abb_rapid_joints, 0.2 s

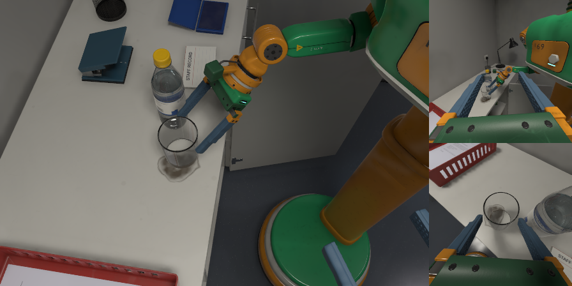R joints -33 -8 29 120 -152 47 -26, 302 -288 457, 69 -11 -72, -17 -99 -2, 80. L joints 41 46 -30 88 -38 89 -71, 314 67 763, -30 -95 -7, -95 30 6, 80. Torso joints 930. Camera 480 46 1113, -27 -38 -89, -81 59 -1
T_ROB_R: MoveAbsJ [-32.6,-7.7,29.1,120.3,-151.5,47.4,-26.4], vmax, fine, tool0;
T_ROB_R: g_MoveTo 80.0;
T_ROB_L: MoveAbsJ [40.9,46.3,-30.2,88.2,-38.0,89.2,-70.7], vmax, fine, tool0;
T_ROB_L: g_MoveTo 80.0;
Set_torso [929.9];

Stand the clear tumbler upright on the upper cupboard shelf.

T_ROB_R: MoveAbsJ [-27.7,-6.2,28.4,112.4,-152.4,44.4,-27.4], vmax, fine, tool0;
T_ROB_L: MoveAbsJ [40.8,46.3,-30.1,88.3,-38.0,89.2,-70.7], vmax, fine, tool0;
